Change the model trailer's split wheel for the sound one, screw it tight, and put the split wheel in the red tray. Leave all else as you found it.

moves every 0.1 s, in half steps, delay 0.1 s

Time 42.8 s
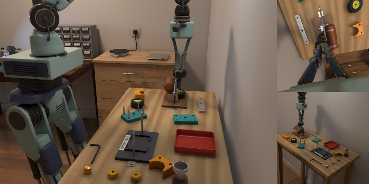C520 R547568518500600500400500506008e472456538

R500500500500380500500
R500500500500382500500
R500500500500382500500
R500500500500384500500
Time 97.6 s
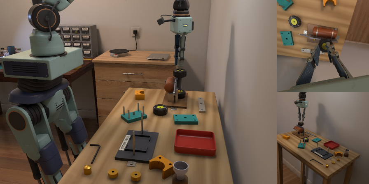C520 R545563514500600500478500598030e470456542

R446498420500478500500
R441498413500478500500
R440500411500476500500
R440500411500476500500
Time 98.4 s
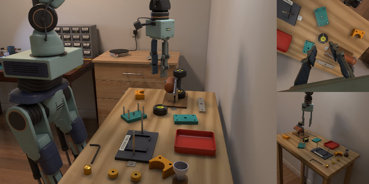C520 R519563477500600501446499584045e462444523

R440500411498476500500
R441498413500476502500
R442500411500476502500
R440500409500476500500
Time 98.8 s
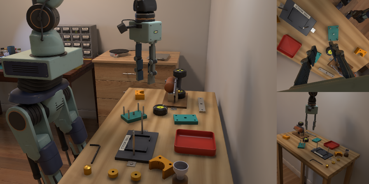C520 R505562457500600501432500573045e459441512

R441500413498478500500
R440500411498476502500e497504456
R440500411500476502500e500508453
R442500411500476500500
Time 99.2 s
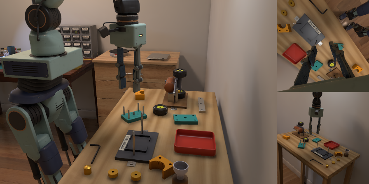C520 R492562438500600500420500560045e457441501

R438500410500476500500
R440500411498476500500
R443510414498476500500
R443524416500472500500
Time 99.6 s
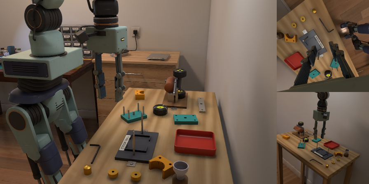C520 R479563418501600500410500544045e455443489

R452548430500472500500
R468574452498472500500
R483592474498472500500
R494602490498474500500
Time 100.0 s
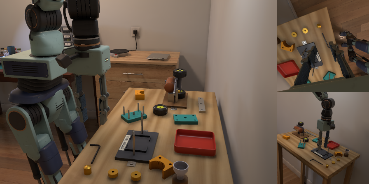C520 R469575405500600501403500524045e455450474

R500594500498478500500
R502570502498484500500
R500542502498490500500
R500518500
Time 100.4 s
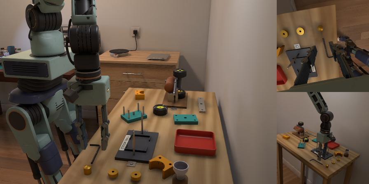C520 R469594404500600500400500509045e458459464

hold
hold
hold
R500500500
R498510500500502500470
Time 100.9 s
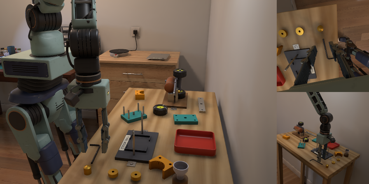C520 R469595404500600500400500508045e459460463

R492526498500508500500
R492536498500508500500
R494536499500504500500
R498526500500502500500
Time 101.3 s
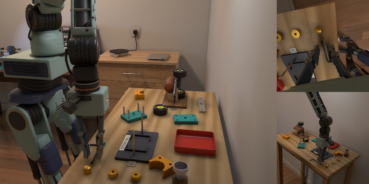C520 R468600404500600500401500512018e459463461

R500516500
hold
hold
R500506500500500500493
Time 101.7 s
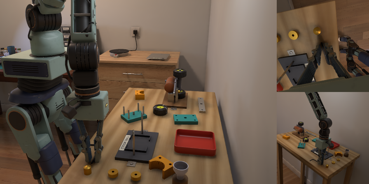C520 R467603404500600500401500513015e460465459

R500506500500500500493
R500506500500500500493
R502504500500500500493
hold
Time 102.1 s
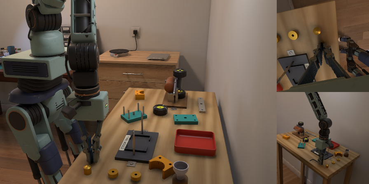C520 R467603404500600500401500513005e460465459

hold
hold
hold
hold
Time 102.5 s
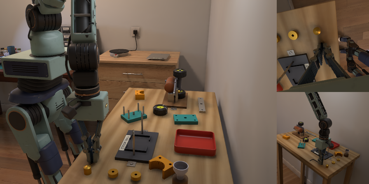C520 R467603404500600500401500513004e460465459

hold
R502474500500504500500
R500442500500508500500
R500412500500512500500
R500398500502518500500
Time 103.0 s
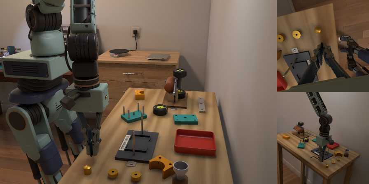C520 R467595404500600499402500517004e459462462

R502394502502520500500
R507396508502522500500
R516406528500524502500
R530424552500524502500
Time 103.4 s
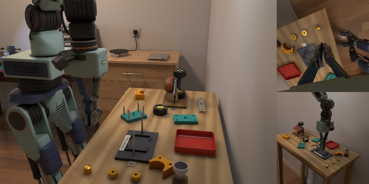C520 R468572405501600500406501533004e455450473

R543450573502524502500
R551476585502524500500
R554494588502522500500
R555500592500520500500e511488562
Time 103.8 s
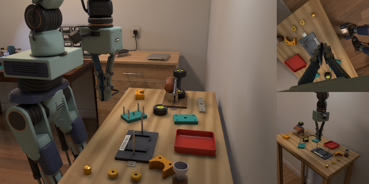C520 R478562421500600500413500549004e454443488

R557502593500520500500
R555500592502520500500
R552500589502518500500
R554502590500518500500
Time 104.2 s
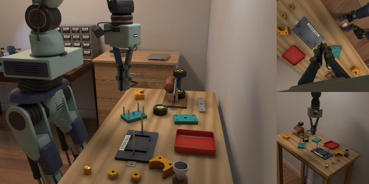C520 R491562442500600500422500562004e455440501

R555502592500520500500
R556500590502520498500
R554500590502520498500
R554500590500520498500
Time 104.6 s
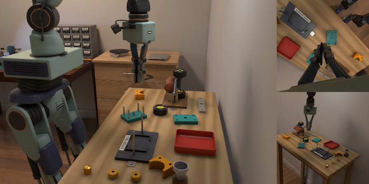C520 R503563462500600500432500573004e456439512

R555500592500520500500
R555500592502520500500
R555502592502520500500
R556500590500520498500
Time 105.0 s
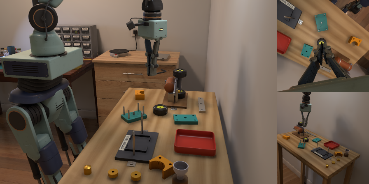C520 R516563482500600500444500583004e458441523

R554500590500520498500
R554500590500520498500
R554502590500518500500
R551502585502518500500
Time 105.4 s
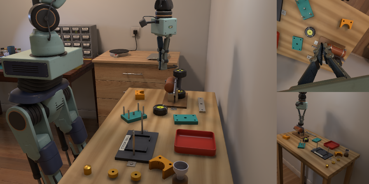C520 R528563502500600499457501590004e461445533

R543502573502516498500
R532500552500512498500
R515500526
R505500507
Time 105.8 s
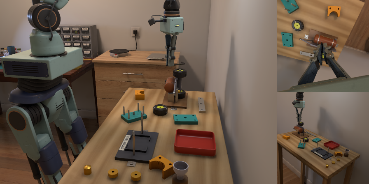C520 R536563516500600499466501594004e464450541

hold
hold
R498512498
R498524498
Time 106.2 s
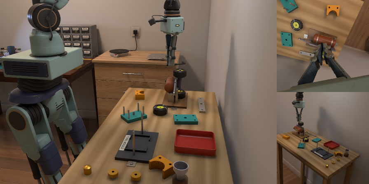C520 R536563516500600500466500594004e464450542

R500526500
R500520500500500500510
R500510500
R500504500
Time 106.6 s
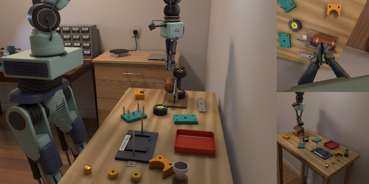C520 R536568516500600500466500594008e466452542

hold
hold
R500506502
R499510504500500500493
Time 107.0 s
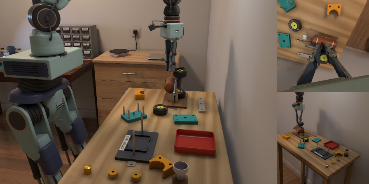C520 R536569516500600500466500594016e466452542

hold
hold
hold
R500500500
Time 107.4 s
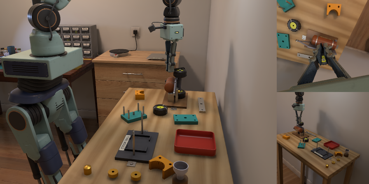C520 R536570516500600500466500594008e466453542

hold
hold
hold
R500500500500500500492
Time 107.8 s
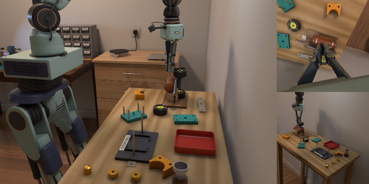C520 R536570516500600500466500594008e466453542

hold
hold
hold
hold
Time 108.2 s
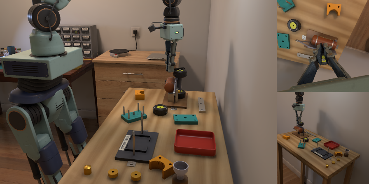C520 R536570516500600500466500594008e466453542

hold
hold
hold
hold
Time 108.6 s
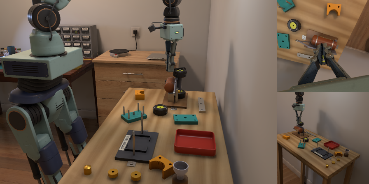C520 R536570516500600500466500594003e466453542

hold
R500488500
R500464500
R500450500500496500500
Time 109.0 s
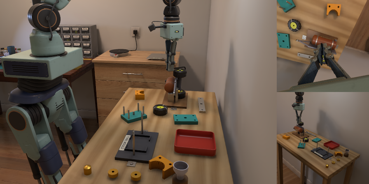C520 R536568516500600500466500594003e466452542

R502458502502484500500
R507476508502462500500
R512490513500432500500
R513498517500408500500
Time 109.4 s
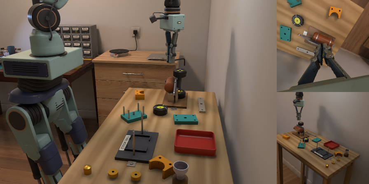C520 R537560517500600500447500585003e463449540

R514500520500396500500
R516500520500390498500e506500483
R518500522502388498500
R516500522502386500500
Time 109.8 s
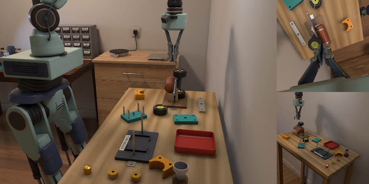C520 R540560521500600500402500522003e464448536

R516500520500388500500
R516500522500388498500
R516500522502388498500
R514500520502390500500
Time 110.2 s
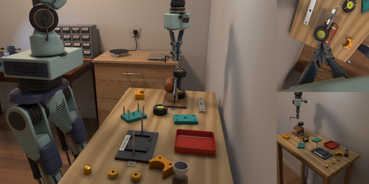C520 R544560526500600500420500440003e466449531

R514502520500390500500
R516502522500388500500
R516500522500388498500
R516500520500390498500
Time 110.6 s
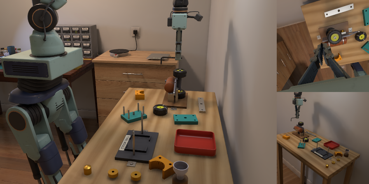C520 R547560531500600500491500400003e469450526

R516500520500386500500
R514500521500390500500
R516500522500390500500
R515500518500400500500
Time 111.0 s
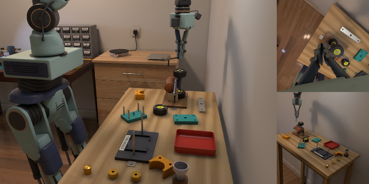C520 R551561535500600500569500427003e472452522

R511500515500418500500
R506500510502446498500
R503500505500476498500
R500500502500494500500
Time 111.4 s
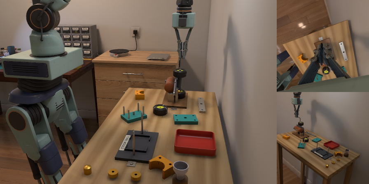C520 R553561538500600500596500472003e475455518

hold
R500500500
R501500496
R503502488500504500500
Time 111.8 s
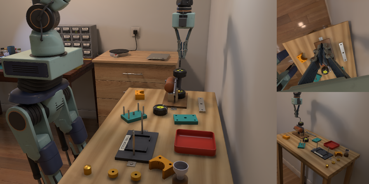C520 R553561538500600500596500473003e475455518

R502506484
R501508488500504500500
R501508494
R500510498
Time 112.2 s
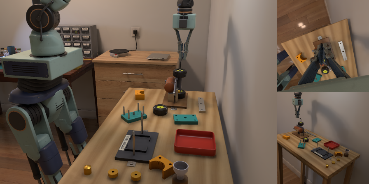C520 R553562535500600500596500470003e475455517

R500508500
hold
hold
hold
R513502495500522500500
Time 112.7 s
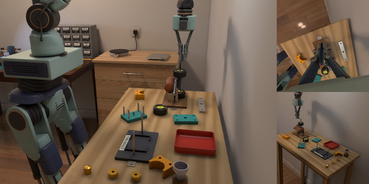C520 R553563535500600500595500470003e476456518

R527502488500546500500
R533502483500556500500
R529502478500556500500
R528502475500556498500
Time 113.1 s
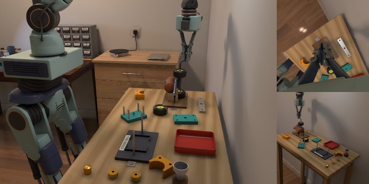C520 R558563533499600500584501445003e478459519

R524502473498554498500
R523502470498554500500
R519502467500554500500
R516502467498554498500
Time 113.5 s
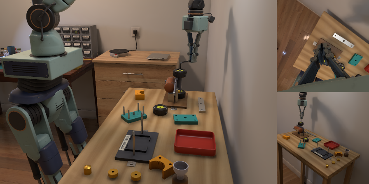C520 R563563528499600500554501416003e482463519

R512500466498554498500e503504507
R508502465498556500500
R506502464498556500500
R502502464498554500500
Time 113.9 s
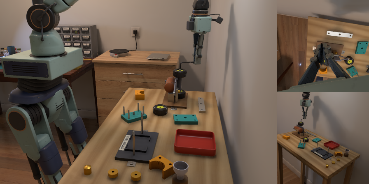C520 R566563520500600501514501401003e483465519

R498500465498552500500
R493500466498554500500
R489500465498554500500
R487502466498554500500
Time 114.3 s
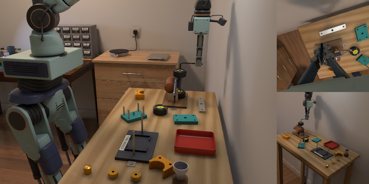C520 R565563512500600501472500404003e483465519

R485502468498554500500
R480502471498554500500
R477500472498554502500
R479502477498546502500
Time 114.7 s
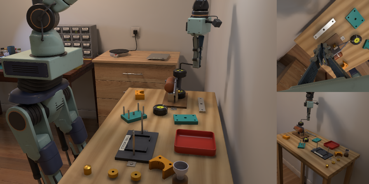C520 R562563505501600501436501423003e480462518

R482502482498540502500
R481502484500538502500
R481502485500536502500
R488502491500524502500
